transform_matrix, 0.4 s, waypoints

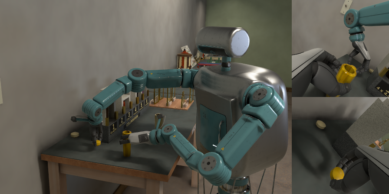R 591 -298 38, 0 0 -100, -46 -89 0, 31, tips 15 24 124, 21 69 125, 4 69 125. L 470 -186 82, 18 -91 -37, -98 -19 0, 35, tips 15 -22 124, 21 -72 125, 4 -71 125. Base. Camera 883 1066 612, -36 -90 -25, -93 37 1
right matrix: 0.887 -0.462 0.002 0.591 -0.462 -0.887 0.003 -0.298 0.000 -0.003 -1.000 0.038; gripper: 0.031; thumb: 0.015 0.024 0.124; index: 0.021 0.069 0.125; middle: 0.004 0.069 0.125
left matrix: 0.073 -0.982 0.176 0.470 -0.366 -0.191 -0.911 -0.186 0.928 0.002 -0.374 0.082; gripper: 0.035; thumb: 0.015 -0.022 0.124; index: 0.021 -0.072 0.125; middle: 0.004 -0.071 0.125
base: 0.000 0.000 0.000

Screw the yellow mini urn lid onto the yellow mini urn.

right matrix: 0.979 -0.202 0.003 0.585 -0.202 -0.979 0.002 -0.293 0.002 -0.003 -1.000 0.067; gripper: 0.016; thumb: 0.016 0.038 0.121; index: 0.020 0.059 0.123; middle: 0.005 0.063 0.124
left matrix: 0.074 -0.982 0.176 0.470 -0.366 -0.191 -0.911 -0.186 0.928 0.003 -0.373 0.090; gripper: 0.020; thumb: 0.016 -0.037 0.121; index: 0.021 -0.062 0.123; middle: 0.004 -0.067 0.123
